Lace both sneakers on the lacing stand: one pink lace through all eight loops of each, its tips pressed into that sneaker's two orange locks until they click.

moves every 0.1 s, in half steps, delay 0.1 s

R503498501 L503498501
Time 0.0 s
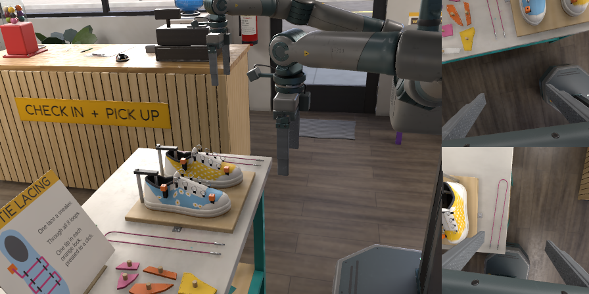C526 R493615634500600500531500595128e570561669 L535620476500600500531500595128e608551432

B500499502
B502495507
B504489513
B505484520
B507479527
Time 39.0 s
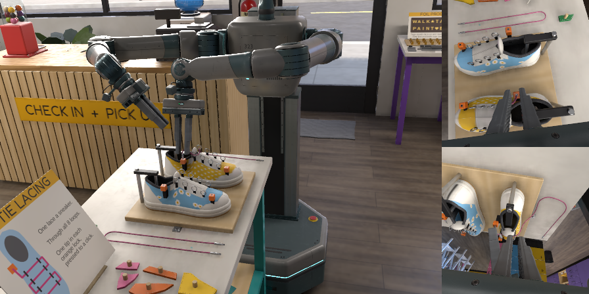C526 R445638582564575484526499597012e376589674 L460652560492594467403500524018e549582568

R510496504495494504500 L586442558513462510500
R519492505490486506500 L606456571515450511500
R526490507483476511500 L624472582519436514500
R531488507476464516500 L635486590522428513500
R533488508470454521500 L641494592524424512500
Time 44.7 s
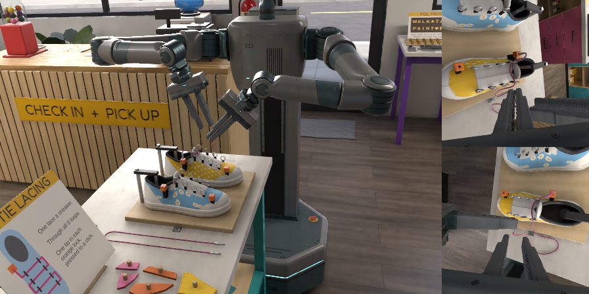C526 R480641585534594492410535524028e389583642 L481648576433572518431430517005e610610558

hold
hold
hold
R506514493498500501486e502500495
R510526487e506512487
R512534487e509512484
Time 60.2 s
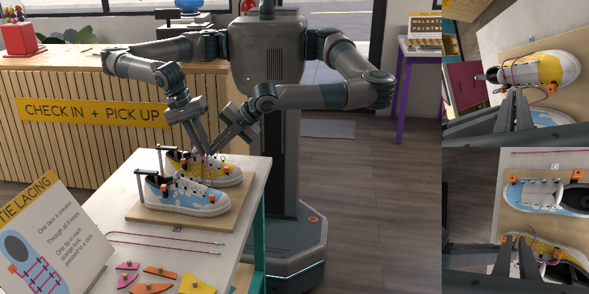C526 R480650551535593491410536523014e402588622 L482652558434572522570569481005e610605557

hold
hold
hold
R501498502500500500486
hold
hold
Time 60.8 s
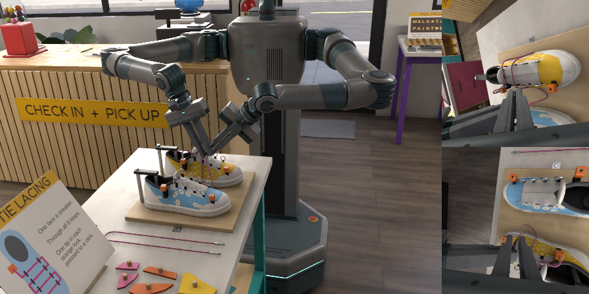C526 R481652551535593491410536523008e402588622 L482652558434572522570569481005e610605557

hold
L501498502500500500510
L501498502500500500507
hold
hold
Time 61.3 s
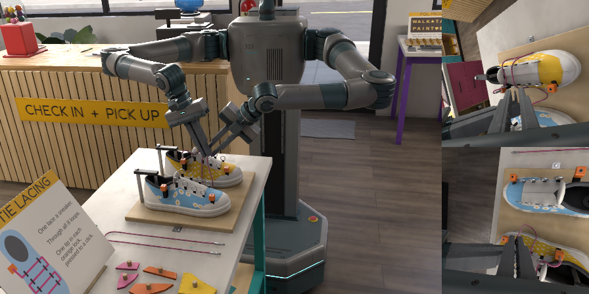C526 R481652551535593491410536523005e402588622 L482652558434572522570569481014e610605557

L507496506
L515488516
R502504499 L525490520500498500500
R500512494 L530500520498496501500
R497526488500502500500 L531516518496494501500
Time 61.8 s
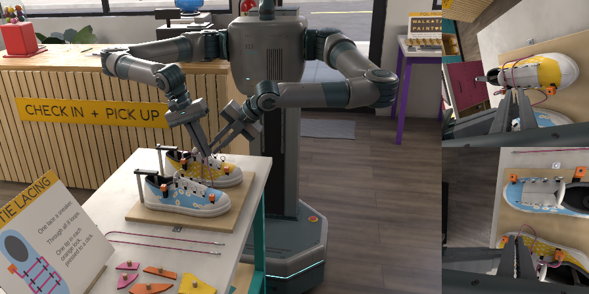C526 R481652551535593491410536523005e402588622 L484651560434572522570569481012e612605558

R495540487500504500500 L525528514497494503500
R494548491500506500500 L516530513497496503500
R495548498498508501500 L504530511
R495536504 L497522510498498501500
R498520505
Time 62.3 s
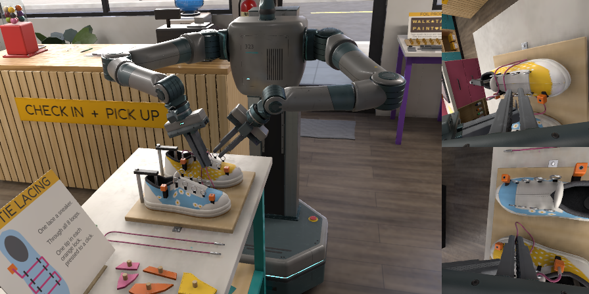C526 R480660549535593490411536526005e403593622 L488656562433572518569570482012e618607559

hold
hold
hold
R504500511501500502500
R507500523 L499500503
R511498532 L493506503
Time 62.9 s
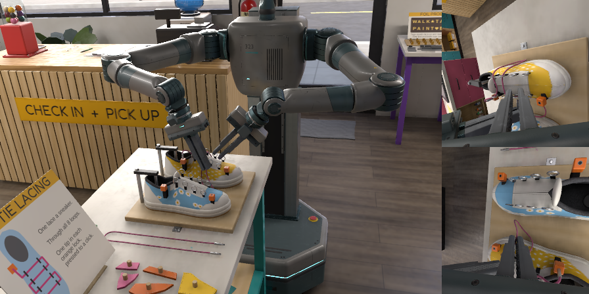C526 R479662549534593489411536527005e402594622 L487657562432572518569570482012e618608559

R511496539 L485514506
R512496534 L481520507
R509498529 L479522506
L484518502
R504498509 L487512501
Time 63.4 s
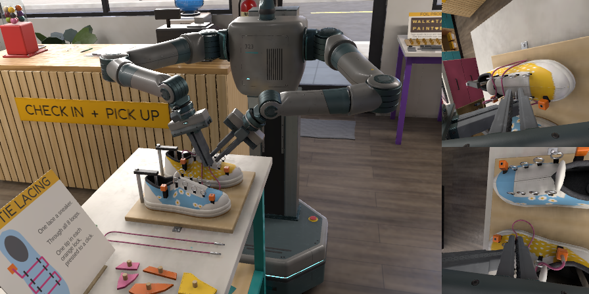C526 R481662555534593489411535527005e400594625 L484660563432572518569570482012e615610559

hold
hold
hold
L501498502500500500488
hold
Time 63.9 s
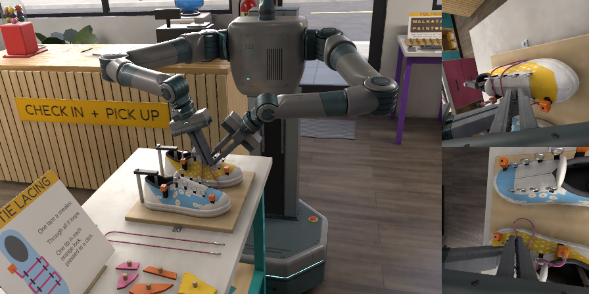C526 R482662556534593489411535527005e400594625 L483662563432572518569570482012e613611558

hold
hold
R503498503500500500510
R503498503500500500507 L501498502
hold
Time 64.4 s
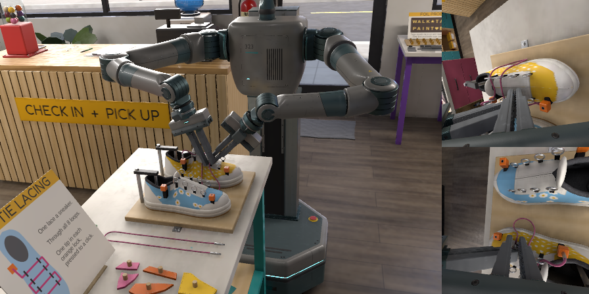C526 R482662556534593489411536527015e400594625 L483662563433572518569570482005e613611558

hold
R501496502 L501498504
R496484500 L505498513
R488466498e499480503 L510494526e503502501
R481440501 L518478534e515484500
R483422507 L524464533
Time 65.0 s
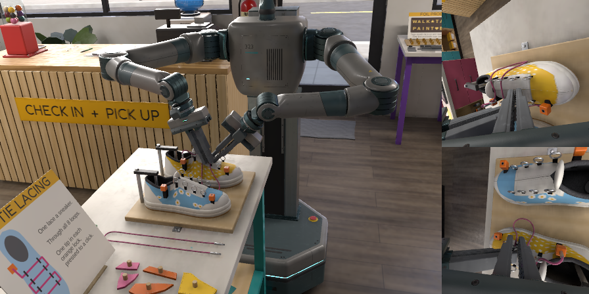C526 R480659556534593489411536527012e400592625 L483662565433572518569570482005e614611558

R503426525500496500500 L526460528496498500500
R528440543502492499514 L522466523494496500500
R534468547502492499500
R528490538 L507488508
R516502524
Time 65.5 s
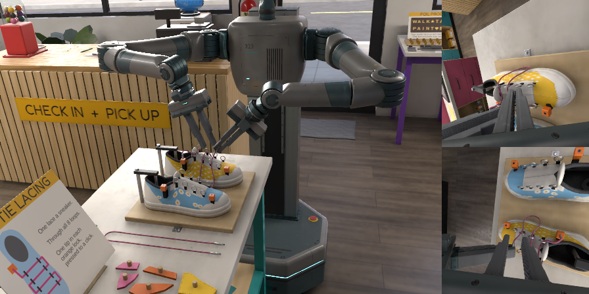C526 R483648562534593491410536524026e398586627 L488656570432572514570569482005e618605559

R507504512
hold
hold
hold
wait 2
R506514500500498500488
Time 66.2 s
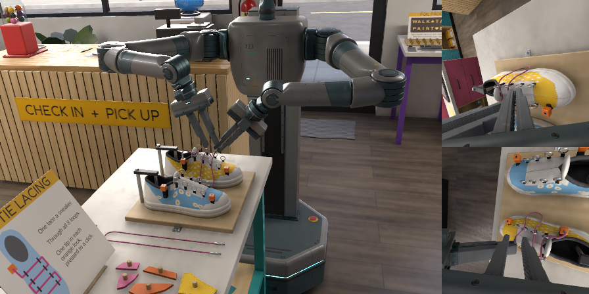C526 R484648563535593491410536524026e398586628 L488655570432572514570569482005e618605559

R512530497
R516538496
R514534498 L501498502
R511522500
R508512503
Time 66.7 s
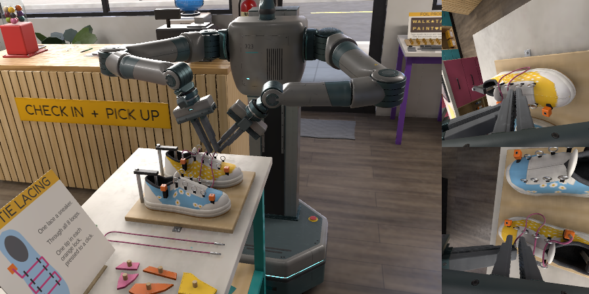C526 R486654563535593492410536523014e399589626 L488655570432572514570569482005e618605559

hold
R503500501498500501486
hold
hold
hold
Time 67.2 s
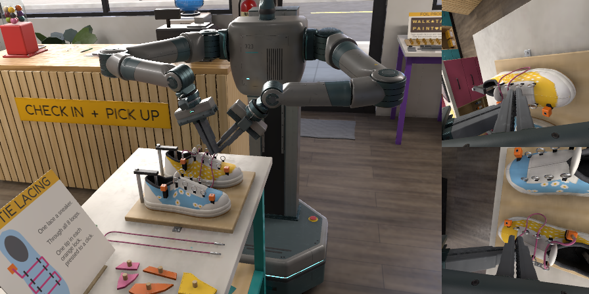C526 R486655563535593491409536523005e399590625 L488655570432572514570569482005e618605559

L501498502501498502510
L501498502501498502507
hold
L501498502500500500500
R499500503498500501500 L502498506
R494498500487502505500 L509494516
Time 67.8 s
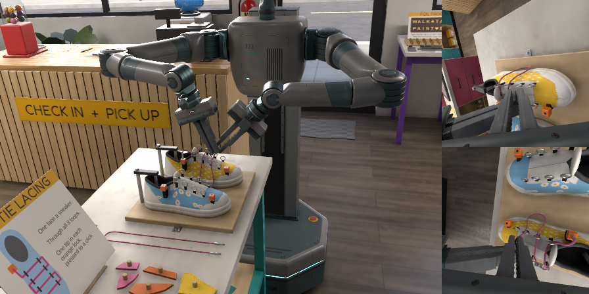C526 R486655563534593491409536523005e400590625 L487655570432572514569570482012e619605559

R487500499473504509500e483490522 L515490526
R482502499461504511500 L518492529498502501500
R482506499457504511500 L518496527498504501500
R487512501467504509500 L516502524498508501500
R494516502478502505500 L512506519498508501500
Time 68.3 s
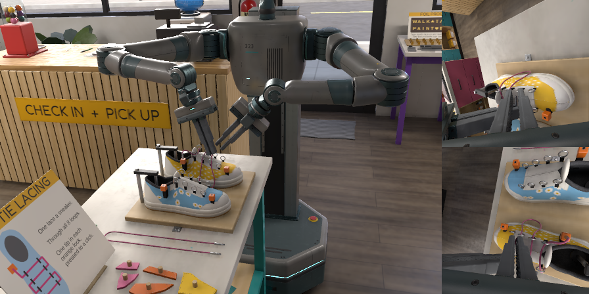C526 R484656562529592474408534519005e396589630 L490654574432572514569570481012e621605559

R500518511 L506510515500508500500
R505516522 L500514511500506500500
R507512527508500499500 L494514507
R510510530517498495500 L488516503
R509510529529498493500 L481520501
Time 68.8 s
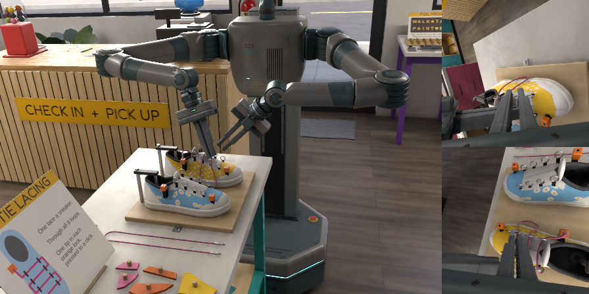C526 R483660564527590466407534517005e394591633 L491657576432572517568570478012e621606559

R510508526533496491500 L477526501
R507504519527498491500 L477524503
L481518501
L487510501
L494504502498500501488
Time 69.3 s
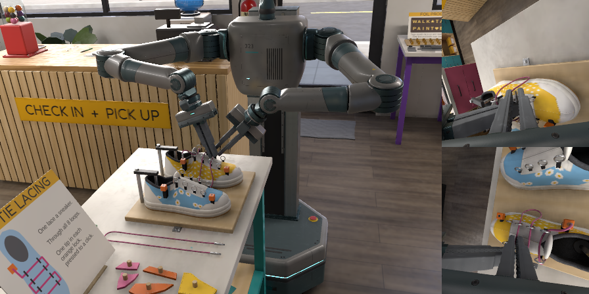C526 R485661568532593483409535522005e395592631 L486661576432572517568570478012e617609559

L499500503
hold
hold
R503498501500500500510
R503498501500500500507
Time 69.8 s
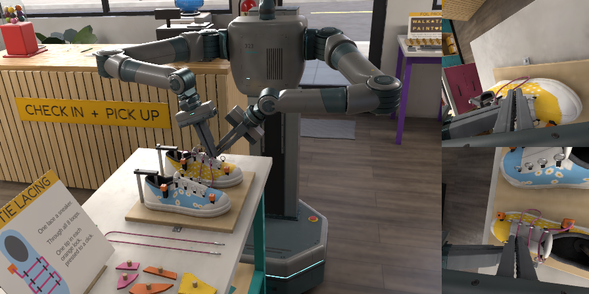C526 R485661569532593483409536522005e395592631 L486662576432572517568570477005e616610559

hold
hold
R501498502 L501498504
R498484501e503486497 L504500511e497496499
R495468498 L507498523501502497500e495490498
